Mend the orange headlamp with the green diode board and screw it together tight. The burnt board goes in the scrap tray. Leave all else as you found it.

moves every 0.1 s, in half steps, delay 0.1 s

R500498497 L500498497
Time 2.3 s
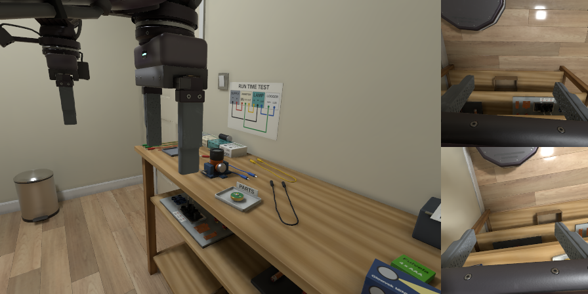C516 R485525318500600500446500584110e456502238 L418524373500600500446500584110e359411384

B501502500
B504506501
R499500498 B509513501
B514520502
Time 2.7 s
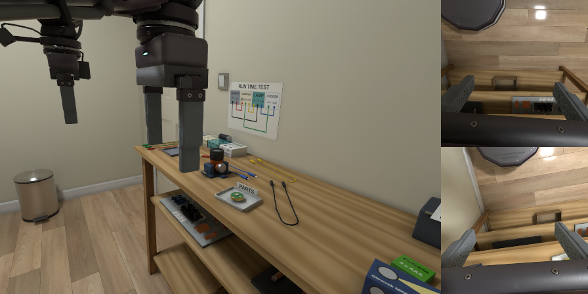C516 R485524320500600500446500584110e456502241 L418524376500600500446500584110e359411388

L498502504 B518526503
B522532503
B526537503
B529542504
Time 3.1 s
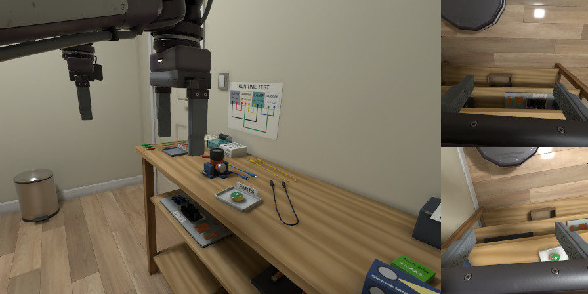C516 R485525339500600500445500583110e457502259 L417524393500600500445500584110e358411404

B531545505
B533549505
B535552505
B536554506
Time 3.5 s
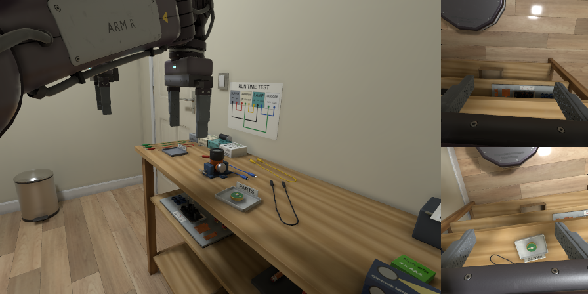C516 R485525362500600500444500583110e458502278 L416524416500600500444500583110e357411422

B537555506
B538555506
B538555505
B537554505
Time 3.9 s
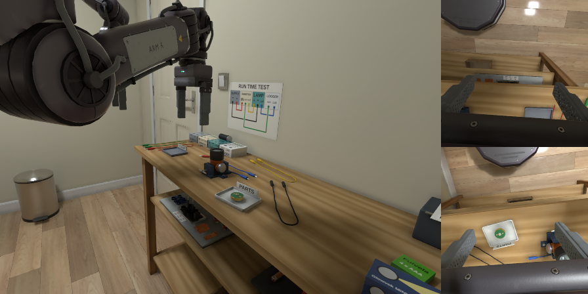C516 R483525393500600500442500582110e458502308 L414524446500600500442500582110e355411451

B536552505
B535550505
B532547505
B529542505
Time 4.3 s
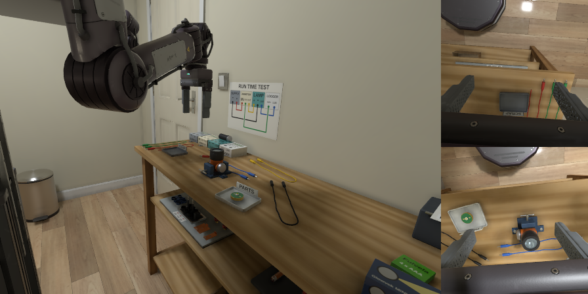C516 R482525426500600500441500581110e458502344 L412525477500600500441500581110e352411485

B526538504
B523533503
B519527502
B514521502
